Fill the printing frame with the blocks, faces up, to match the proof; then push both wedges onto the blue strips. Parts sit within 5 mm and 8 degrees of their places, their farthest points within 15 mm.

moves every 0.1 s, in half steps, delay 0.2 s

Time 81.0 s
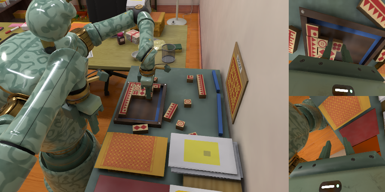C543 R452620345499600500587501450039e426587282 L496669432500600500483500401030e489602503

L496502501500500500510
L497500501500500500505
L497498501503500499500
L497496501516500497500
L499494502527500494500
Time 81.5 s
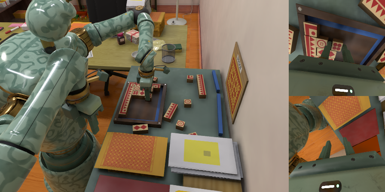C543 R452620345499600500587501450039e426587282 L495670432501600500484501401035e489602503

L499492502534500494500
L501492504534498494500
L501494511520500496500
L501496515507500498500
L501498517
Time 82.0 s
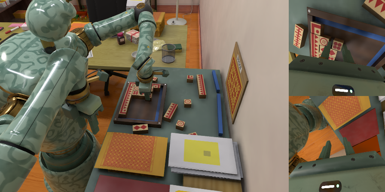C543 R452620345499600500587501450039e426587282 L495669433505597525484525405035e492593488

L503500511
L501500504
hold
hold
hold
L499488497497500501500
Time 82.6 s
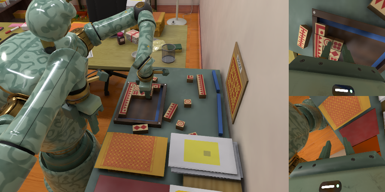C543 R452620345499600500587501450039e426587282 L495669436505597525484526405035e492593490

L497478497491502501500
L499476516484506503500
L499480542480512504512
L500486568477518505500e450538616
L499490586478524508500e431550631
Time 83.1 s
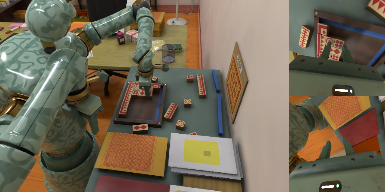C543 R452620345499600500587501450039e426587281 L495664439504599515479516403043e488594501

L499496597481526506500
L500502595485526506500
L500508582492522504500
L500508568499518502500
L501508547502514501500
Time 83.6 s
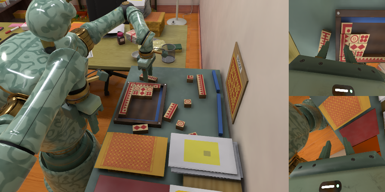C543 R452620345499600500587501450039e426587281 L495664463501600499458499409047e467606530

L501506530503508499500
L501502515
hold
L500500500500500500500
L498500499
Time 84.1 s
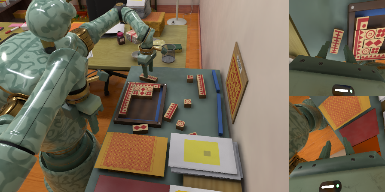C543 R452620345499600500587501450039e426587282 L496666471501600500452500412047e461608534

hold
L497502501
L499516504
L498532506502498501500
L499534504
L499526502
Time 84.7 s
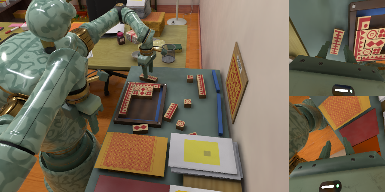C543 R452620345499600500587501450039e426587282 L495669471500600500453501412047e461610534

L500512500
hold
hold
L500500500498500499460
L500500500498500499460
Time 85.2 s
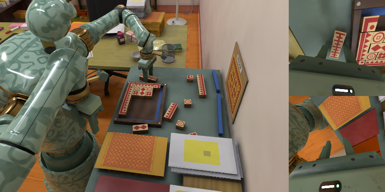C543 R452620345499600500587501450039e426587282 L495673472500600501453501412047e462611534

L500500500500500500468
hold
hold
hold
L497490501
L498476499
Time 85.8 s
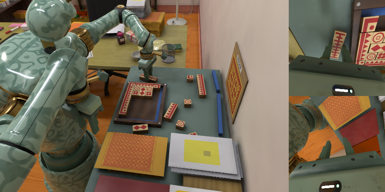C543 R452620345499600500587501450039e426587282 L496673472500600500453501412030e461611534

L496456492500498500500
L494446479500496500500
L488454447502488501500
L480472415502482501500
L477488397500480500500e574460430
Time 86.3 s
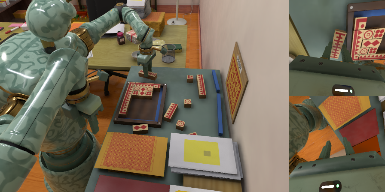C543 R452620345499600500587501450039e426587282 L494663466500600500457501410030e465606532

L476498395498480499500e573466421
L476502395498478499500
L478502396498478499500
L482498410498480499500
L482500427497484501500
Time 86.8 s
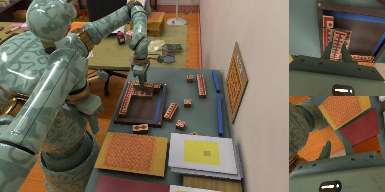C543 R453620345499600500587501450039e427587282 L489662438501600501475502403030e485597509

L489502450497490501500
L494502468498494499500
L497500484
hold
hold
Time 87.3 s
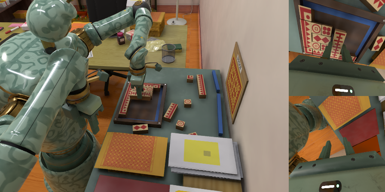C543 R452620345499600500587501450039e427587282 L486662426501600501484501401030e490594496

hold
L499514497
L499528496500502500500
L501532496
L501530498
L497522501
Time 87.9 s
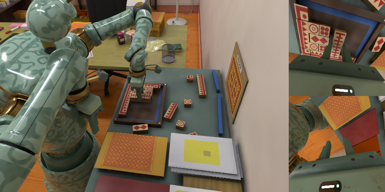C543 R452620345499600500587501450039e427587282 L486666425501600500483501401030e491598495

L496512501
L496504501
L496502499500500500510
L498500499500500500505
hold
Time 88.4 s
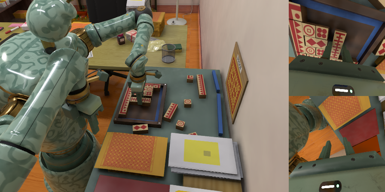C543 R452620345499600500587501450039e427587282 L486670425501600500483501401030e492600495

hold
hold
L499496502513500498500
L499492502527498494500
L499490502536498493500
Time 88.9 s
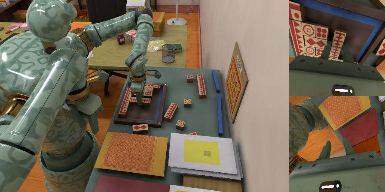C543 R452620345499600500587501450039e427587282 L486670425501600504483504402035e492599493

L499492504534500494500
L500494513520500496500
L502498520
L504500520
L502498513
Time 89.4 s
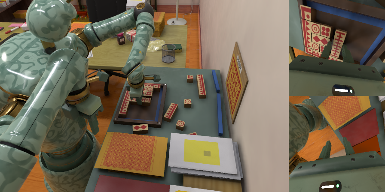C543 R452620345499600500587501450039e427587282 L486669427505597525484526405035e493590480

L500498506
hold
hold
hold
L499486496495502496500
L504474489490504492500
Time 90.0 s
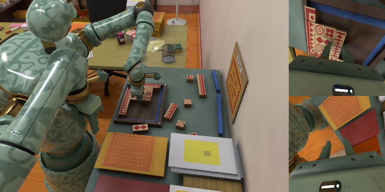C543 R452620345499600500587501450039e427587282 L486669429505597525484526405035e493590482

L522472473484514492500
L543478453477528492505e504526520
L566478429474542496500e511548510
L581476411473554497500
L588478401475558498500
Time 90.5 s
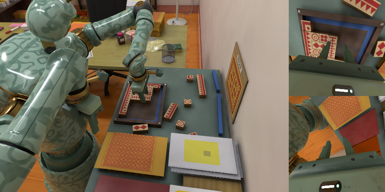C543 R452620345499600500587501450039e426587282 L495662419513599507467511406040e493594486

L589480399479558495500
L588484401484558492500
L588488401486558491500
L588492401489558490500
L586496402489556490500
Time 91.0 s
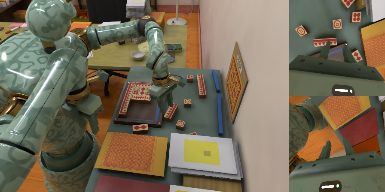C543 R452620345499600500587501450039e426587282 L519658394513598483424499435040e497607473

L574498417492548493500
L560500436496538494500
L541502455497528495500
L524504472499518497500
L511502487
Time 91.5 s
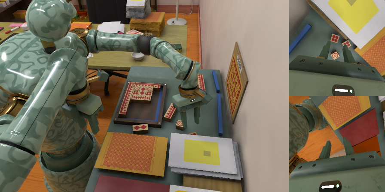C543 R452620345499600500587501450039e427587282 L536658375508596474405499470040e496614451

L502500494
hold
hold
L498516506
L499536510
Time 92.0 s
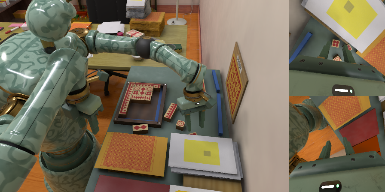C543 R452620345499600500587501450039e426587282 L538659373507596473404499473040e495615448

L499550508500498500500
L499552504
L497542501
L498530499
L498514499
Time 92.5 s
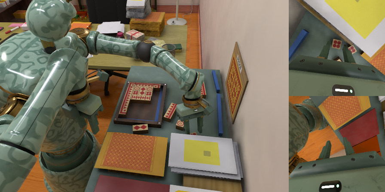C543 R452620345499600500587501450039e426587281 L538671375507596474404499472040e495621450

hold
hold
L500498500500500500460
hold
hold
hold
